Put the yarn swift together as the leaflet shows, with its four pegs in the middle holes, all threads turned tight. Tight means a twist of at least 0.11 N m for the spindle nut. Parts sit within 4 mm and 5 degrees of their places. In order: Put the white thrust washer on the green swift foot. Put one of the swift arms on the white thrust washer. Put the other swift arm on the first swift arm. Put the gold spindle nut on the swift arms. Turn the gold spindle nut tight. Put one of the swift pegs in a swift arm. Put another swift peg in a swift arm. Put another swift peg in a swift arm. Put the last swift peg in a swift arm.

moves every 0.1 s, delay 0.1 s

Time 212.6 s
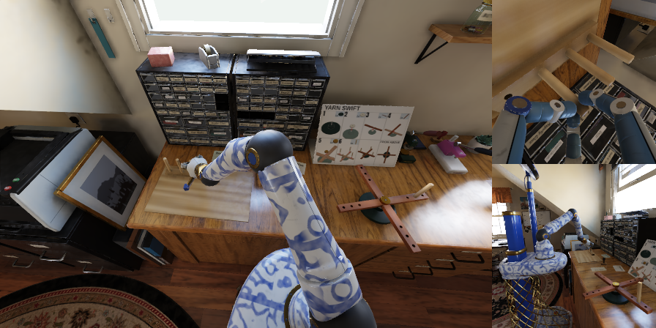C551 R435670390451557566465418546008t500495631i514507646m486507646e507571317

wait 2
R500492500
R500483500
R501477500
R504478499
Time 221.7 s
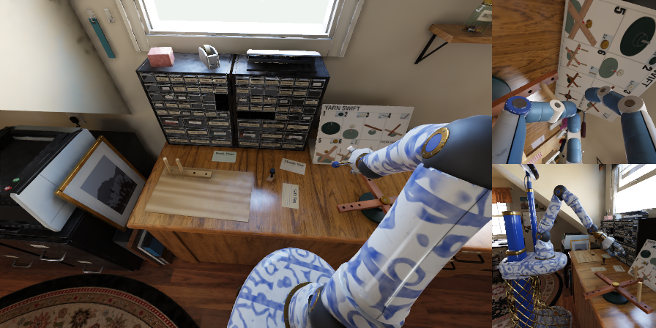C551 R610645374538566565532425558021t500495631i522512647m478512646e563540287

R443493504496489501500
R443494503496489502500
R443495503497488502500
R443495503497488502500
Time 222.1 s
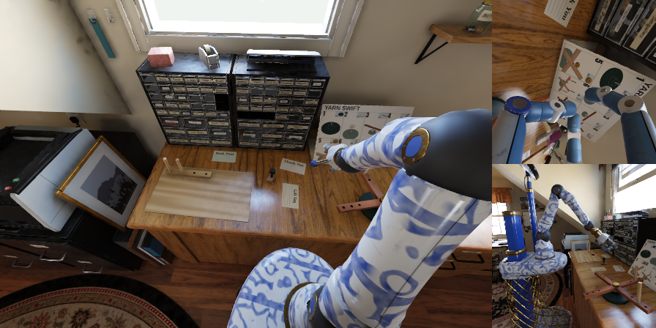C551 R586642376527571565523429567021t500495631i522512647m478512646e552536284

R443496503497489502500
R443496503498489502500
R443497503499489502500
R443498503499489502500
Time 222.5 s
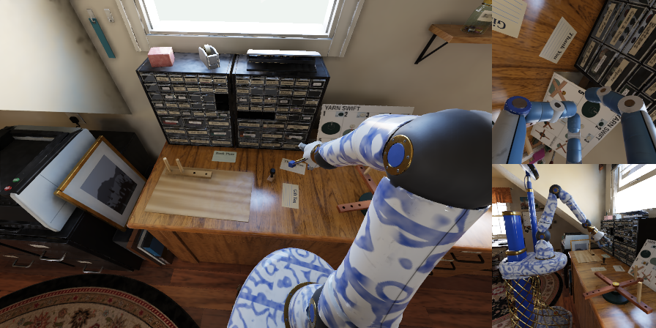C551 R559640378513574567512432573021t500495631i522512647m478512646e544534281

R442498503499489501500
R443498503499489501500
R443499503500489502500
R443500503500489502500
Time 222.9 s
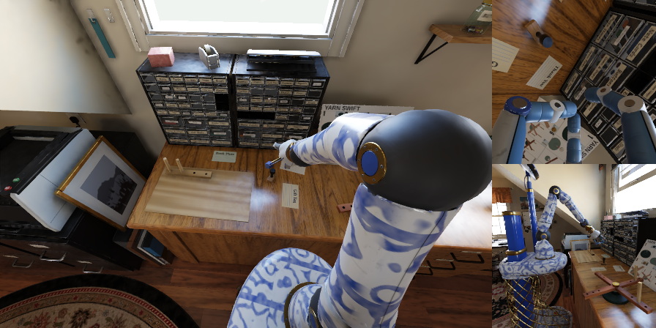C551 R534640379501574567502433574021t500495631i522512647m478512646e537534281

R444500503500489502500
R442500503501488502500
R444502502501489502500
R443504502502489502500
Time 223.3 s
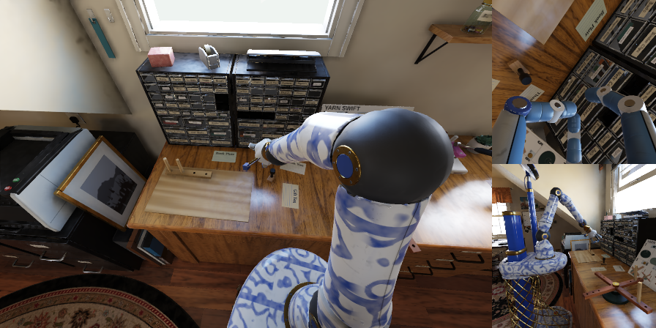C551 R513640381490574567493433574021t500495631i522512647m478512646e531535283

R443506502502488501500
R444507503503488502500
R443509503503489502500
R444510503503489502500
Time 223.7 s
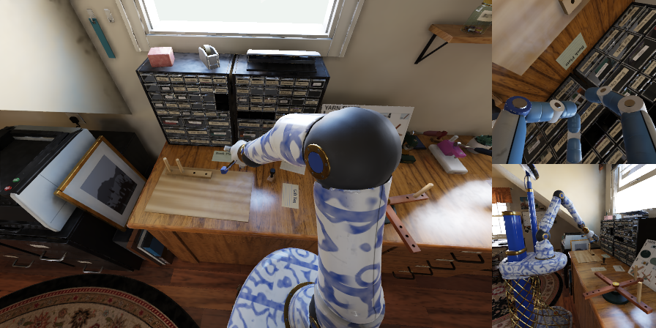C551 R486643382477572566481430569021t500495631i522512647m478512646e525538288

R444512503504489502500
R446514503504489502500e489519525
R446517502504490502500
R447517503505490503500
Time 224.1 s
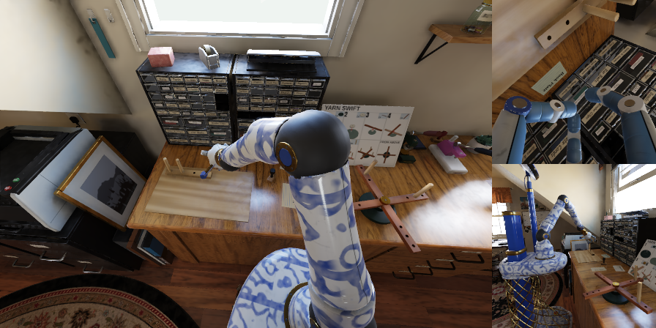C551 R462649384465568565472427562021t500495631i522512647m478512646e518545297

R446518503506490503500
R448519503506490502500
R449519502505490502500
R453517503505491502500
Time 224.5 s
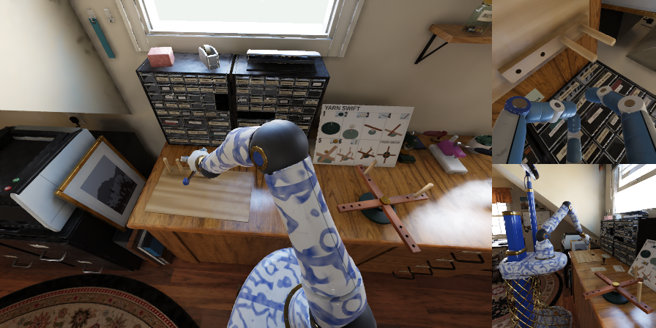C551 R439657385455562564465422552021t500495631i522512647m478512646e509556306

R463513502505493502500
R475509502504495502500
R488504501
hold
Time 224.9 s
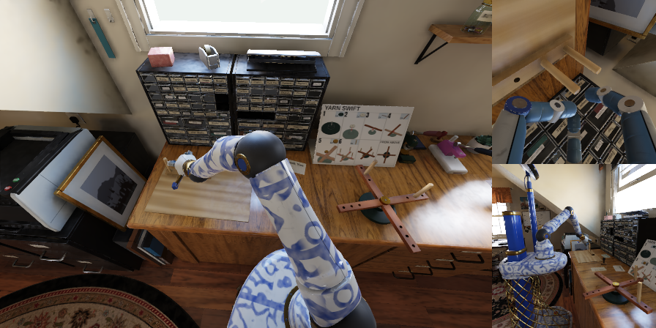C551 R425662386448558563463418544021t500495631i522512647m478512646e502566311

R500500500
hold
R500501501
R498508504
R495515508
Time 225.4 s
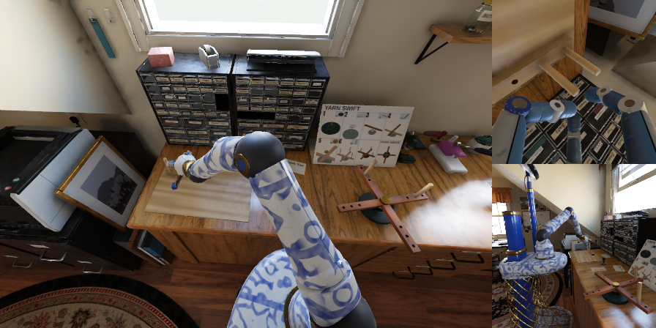C551 R424662386447557563463418544021t500495631i522512647m478512646e502567312

R494516509
R494512508
R494509508
R494507507
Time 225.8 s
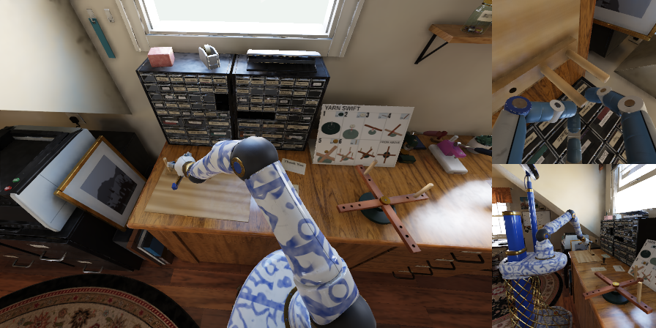C551 R422668390447558563463418544021t500495631i522512647m478512646e500574315

R497504504
R499501501
hold
hold
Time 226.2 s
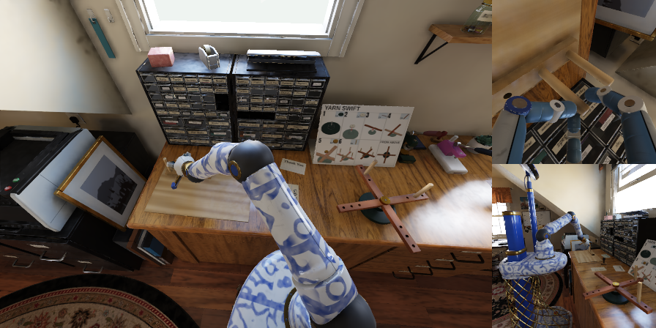C551 R420670392447557563463418544021t500495631i522512647m478512646e498577315

Ri496498501m504498501
Ri494497499m505497500
Ri493497499m506497499
Ri493496498m507496498
Ri493496498m507496498
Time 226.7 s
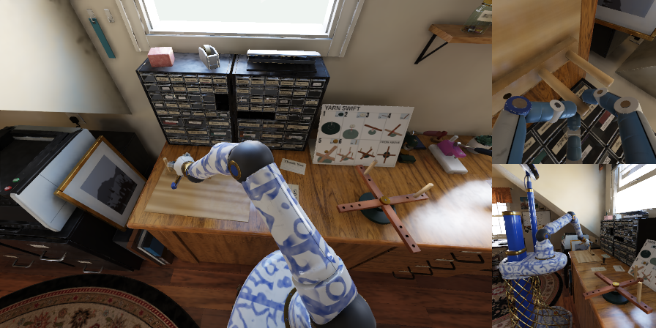C551 R420670392447557563463418544014t500495631i517510646m483510647e498577315

Ri493496498m507496498
Ri493496497m507496498
Ri493497497
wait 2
R500492500
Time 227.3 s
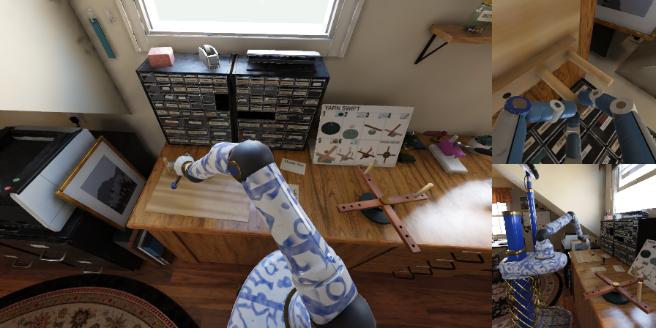C551 R420670392447557563463418544008t500495631i514507646m486507646e498577315

R500483500
R501477500
R504478500
R515481501
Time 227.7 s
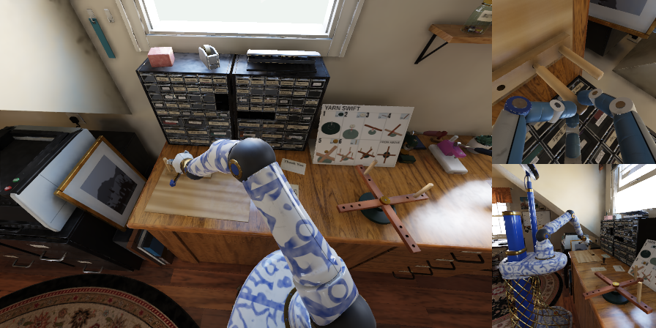C551 R421664392447557563463418544007t500495631i514506646m486505646e499573313

R527484502
R540486504
R548487505
R553487505
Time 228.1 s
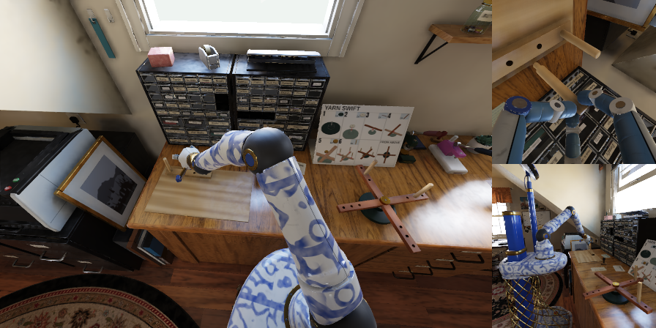C551 R431657392447557563463418544007t500495631i514506646m486505646e508565313

R555487504
R555488504e554488503
R555489503
R556489502
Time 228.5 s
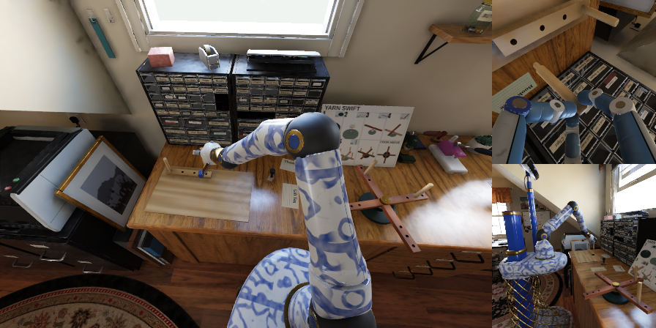C551 R454652394448558563463418544007t500495631i514506646m486505646e528558315

R556490500
R555491498
R555493495499501500500
R555494492497504499500
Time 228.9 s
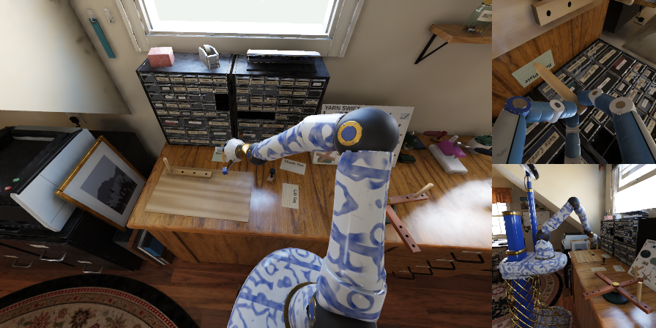C551 R477648393448558563463418544007t500495631i514506646m486505646e549555312

R554495491495508498500
R554496489495510498500
R554497487495510498500
R554498485495510498500
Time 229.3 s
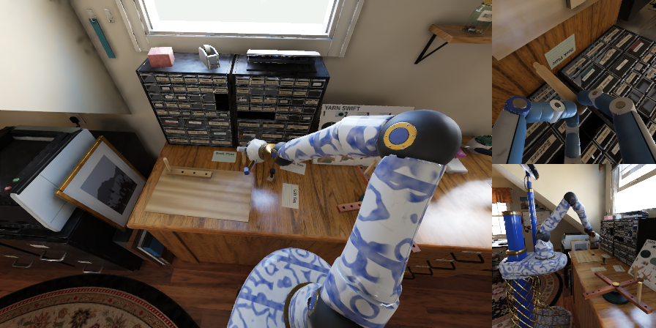C551 R500646389455562564466422552007t500495631i514506646m486505646e561549302

R554499483495511498500
R552500482495511499500
R553500482496511499500
R553500482496512498500
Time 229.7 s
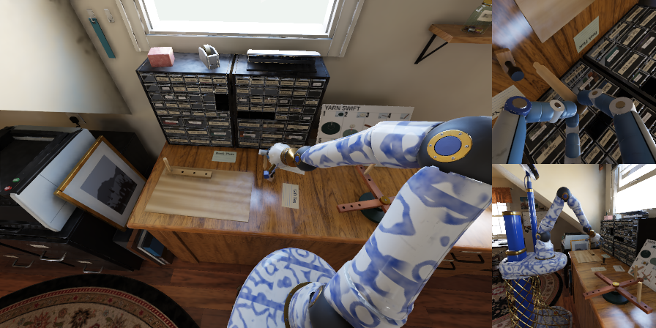C551 R522645381466567566474426562007t500495631i514506646m486505646e568543290

R552500481497512498500
R552500480497512498500
R553500480497512499500
R551501479498511499500
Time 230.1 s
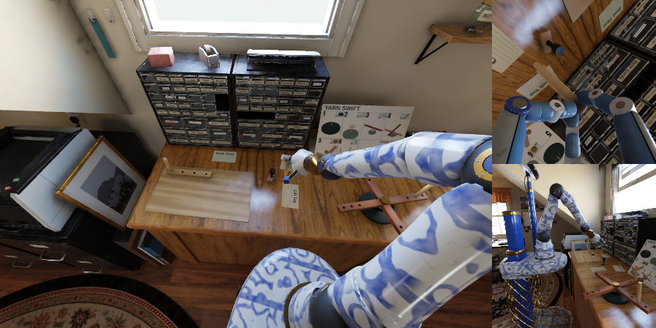C551 R544645373479571568483429569007t500495631i514506646m486505646e571540279

R551502477498511498500
R550502476499512498500
R548502475499512498500
R548503473499512499500
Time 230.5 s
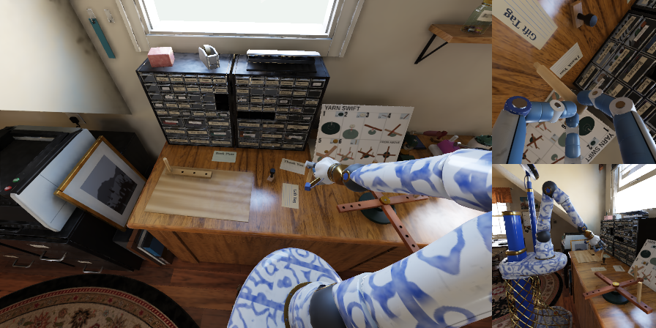C551 R566646363492573568494431572007t500495631i514506646m486505646e575538268

R548503472500512499500
R547504471501512498500e506500478
R546505470501512498500
R545505469501512499500
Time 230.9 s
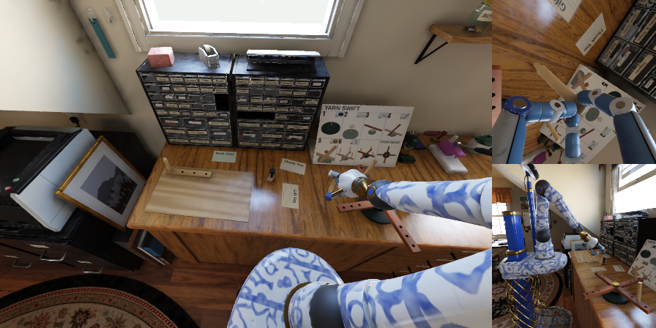C551 R586647351504572569505431572007t500495631i514506646m486505646e578538258

R544505468501512499500
R544505467502512498500
R543506466502512498500
R543506466503512498500
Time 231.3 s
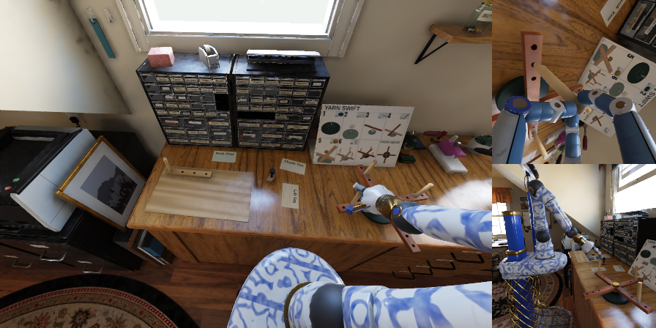C551 R605650337517571569516429569007t500495631i514506646m486505646e581539249

R544506466503512499500
R544505467504511499500
R543505467504511498500
R542505468504511498500
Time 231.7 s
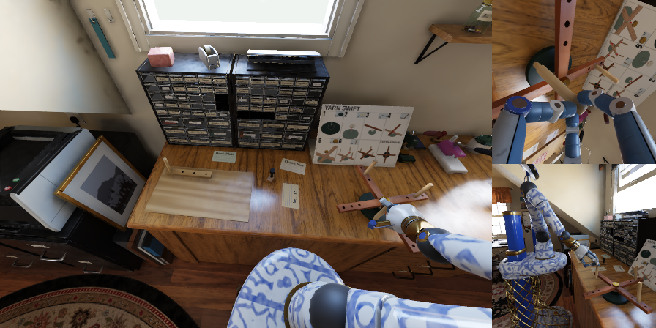C551 R623652323530567568526426562007t500495631i514506646m486505646e586543238

R539505470504510499500e510515473
R530504476503508499500e508514477
R520503483502505499500e505509485
R510501492501503499500
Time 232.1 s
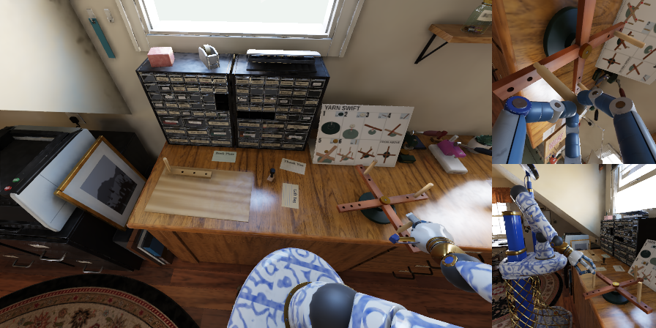C551 R639654310540563567532422554007t500495631i514506646m486505646e590549227

R504500497
hold
hold
R501499500
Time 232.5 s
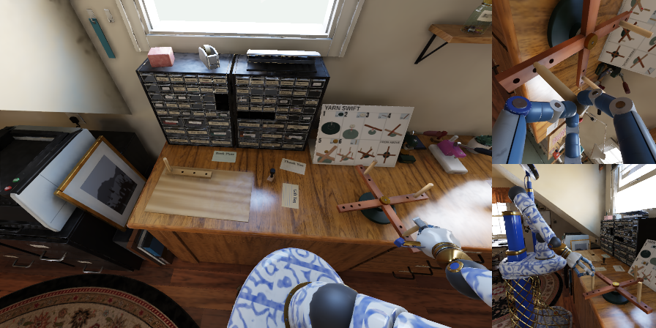C551 R642655308542562566533421552007t500495631i514506646m486505646e590550226

R503499500
R504499499
R505499499
R505498499
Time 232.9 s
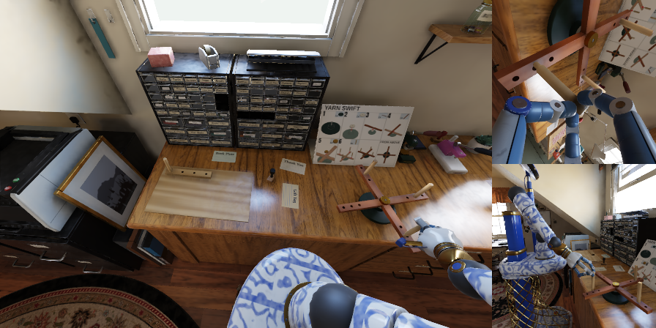C551 R643655308542562566533421552007t500495631i514506646m486505646e590550225

R505498499
R505500499
R504502500
R503504501
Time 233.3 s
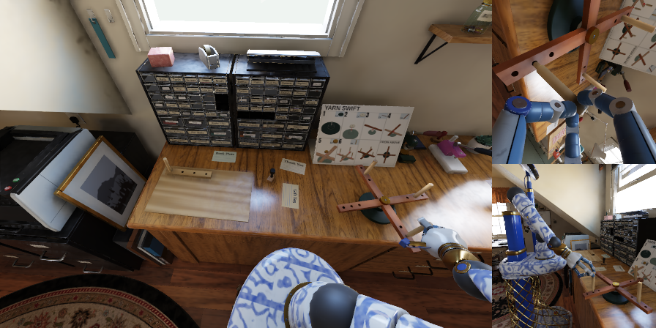C551 R645654307542562566533421552007t500495631i514506646m486505646e591551224

R501505501
R500505500
R500505500
R501506500
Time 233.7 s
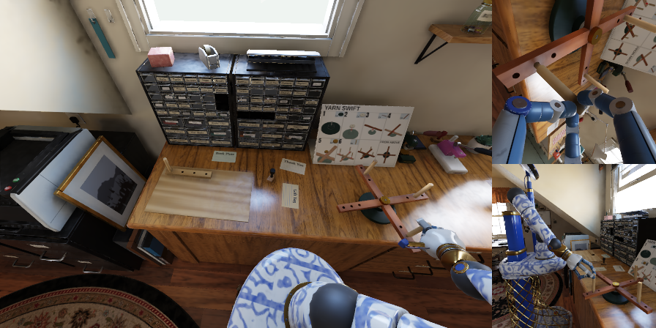C551 R646656307542562566533421552007t500495631i514506646m486505646e593553224

R501506500
R501505500
hold
hold
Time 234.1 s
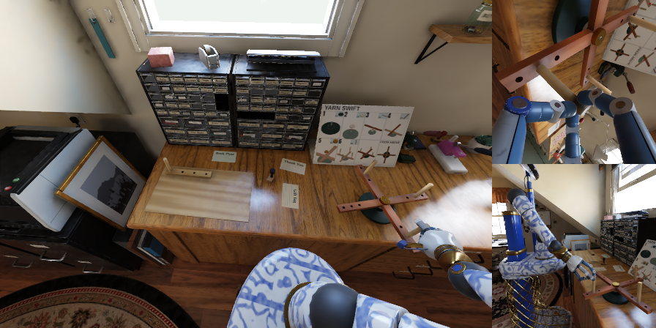C551 R646659307542562567533421552007t500495631i514506646m486505646e595554225

R500500500
hold
Ri504502499m496502499
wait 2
Ri505503500m495503500
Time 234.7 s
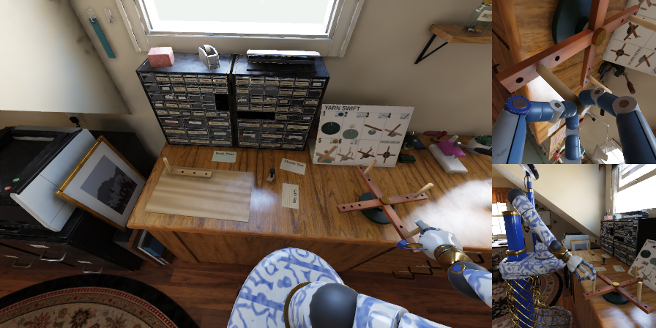C551 R646659307542562566533421552011t500495631i516507645m483507645e595554225

Ri505505501m495505501
Ri504504502
Rm498503501
hold
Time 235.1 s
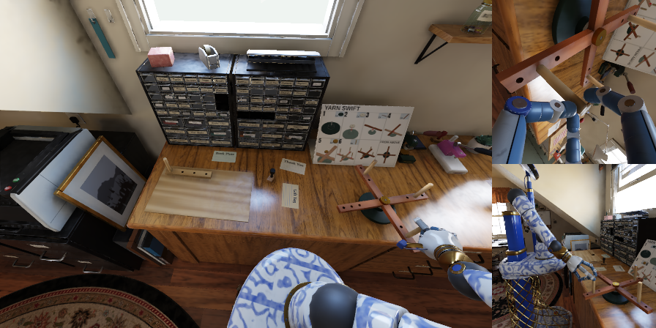C551 R646659307542562566533421552020t500495631i522512646m478511646e595554225

Ri500501500
hold
Rm500501500
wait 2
R496493494
R492485488
R489475486
R486469490500499500500
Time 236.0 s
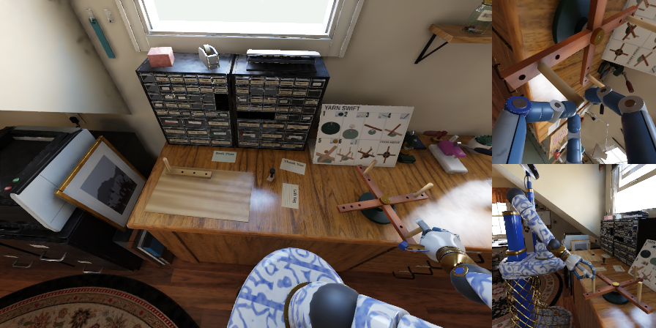C551 R645657306542562566533421552021t500495631i522512646m478512646e591552222

R477467503500496501500
R468468517500493502500
R462470526499491503500
R460471529499490503500
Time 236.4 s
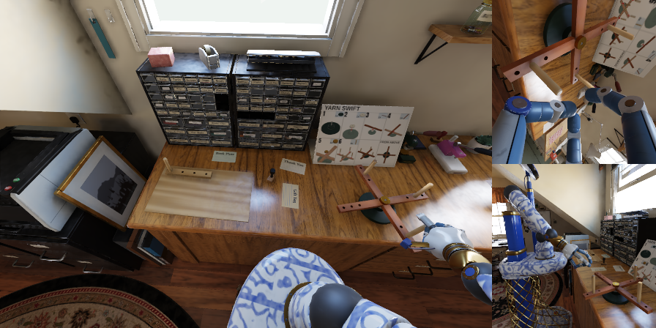C551 R637644304540562567532422554021t500495631i522512646m478512646e578545217

R460472530500490503500
R459473529500489503500
R457475529499489503500
R455478529499489504500
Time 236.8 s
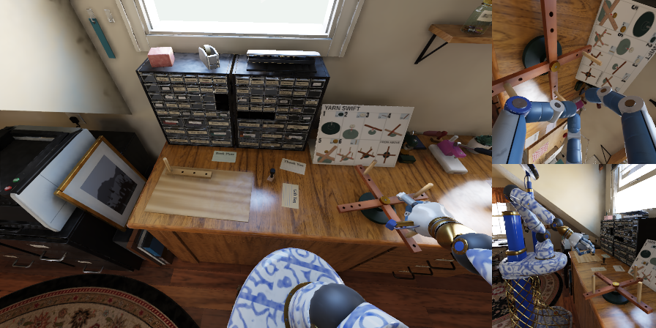C551 R619631318527565571527424560021t500495631i522512646m478512646e571544214

R453482530500489504500
R452485528500489504500
R450488528499489504500
R449491527499490504500
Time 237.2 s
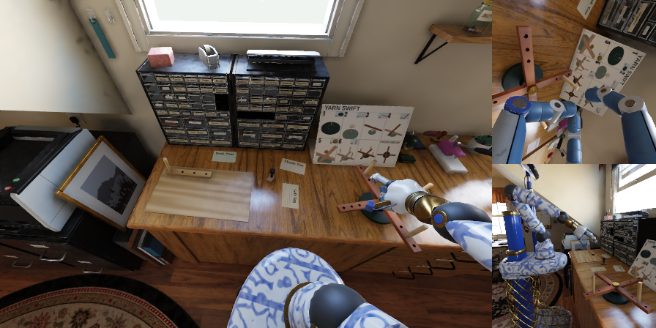C551 R599623330514568572522427564021t500495631i522512646m478512646e571543216

R449493527499490504500
R448496526499490503500
R447497525499490503500
R447499525499491504500
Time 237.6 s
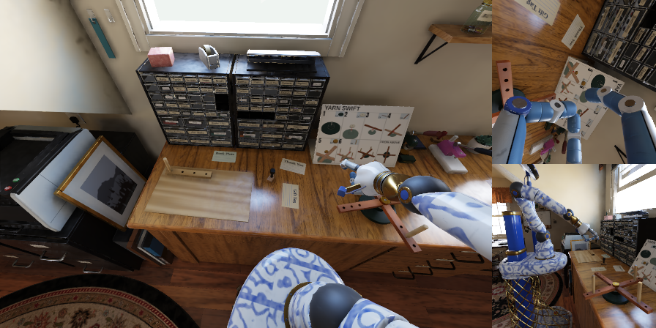C551 R578620341501570572516429569021t500495631i522512646m478512646e571539225

R448499525499491504500
R447499525499490503500
R447499525499490502500
R448498524499490502500
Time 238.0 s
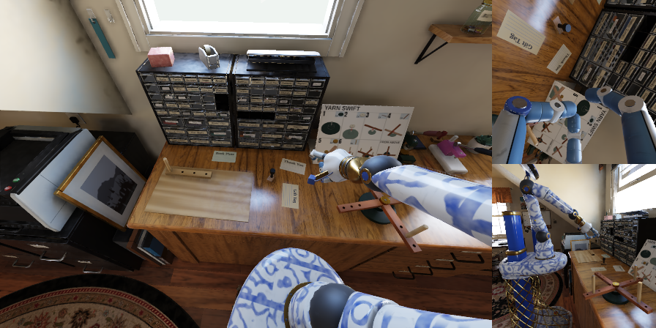C551 R556620352490571569509431572021t500495631i522512646m478512646e569534239

R447498524499491502500
R447499524499491502500
R446499525500491502500
R447498525501491502500
